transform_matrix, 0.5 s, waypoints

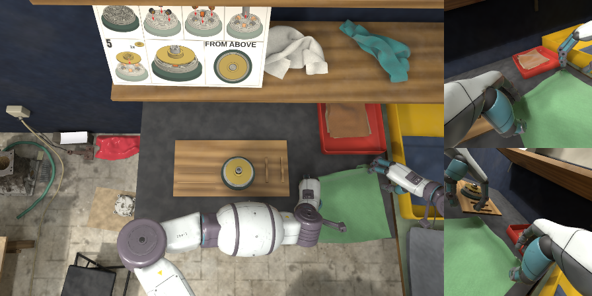R 747 -136 93, 11 18 -98, 65 74 20, 49, tips 21 23 153, 30 93 155, 6 93 155. L 637 88 88, 2 -29 -96, -98 -18 4, 49, tips 21 -23 153, 30 -93 154, 6 -93 154. Base. Camera 458 383 1209, 25 5 -97, 19 -98 0
right matrix: -0.756 0.645 0.108 0.747 0.653 0.736 0.176 -0.136 0.034 0.204 -0.978 0.093; gripper: 0.049; thumb: 0.021 0.023 0.153; index: 0.030 0.093 0.155; middle: 0.006 0.093 0.155
left matrix: 0.182 -0.983 0.016 0.637 -0.939 -0.178 -0.294 0.088 0.292 0.038 -0.956 0.088; gripper: 0.049; thumb: 0.021 -0.023 0.153; index: 0.030 -0.093 0.154; middle: 0.006 -0.093 0.154
base: 0.000 0.000 0.000

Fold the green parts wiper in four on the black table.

right matrix: -0.397 0.835 0.382 0.617 0.918 0.361 0.164 -0.181 -0.001 0.416 -0.909 0.078; gripper: 0.050; middle: 0.006 0.093 0.154
left matrix: -0.006 -0.870 0.493 0.531 -0.995 -0.046 -0.093 0.056 0.103 -0.491 -0.865 0.082
